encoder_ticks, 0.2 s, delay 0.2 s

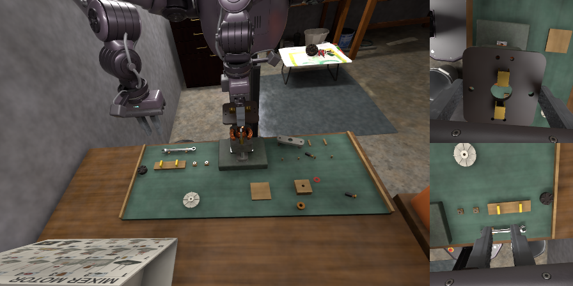R joints 131 49 -132 108 -74 21 -39, 465 -274 229, 0 0 -100, 2 -100 0, 22. L joints 120 9 -109 105 -68 25 98, 400 -25 231, 0 0 -100, 100 3 0, 93. Torso joints 749. Base. Camera 879 -22 623, -66 -13 -74, -6 99 -13
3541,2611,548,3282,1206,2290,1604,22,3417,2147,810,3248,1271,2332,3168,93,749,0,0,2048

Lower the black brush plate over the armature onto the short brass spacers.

3541,2612,548,3284,1206,2289,1605,22,3396,2142,802,3252,1281,2310,3176,83,749,0,0,2048
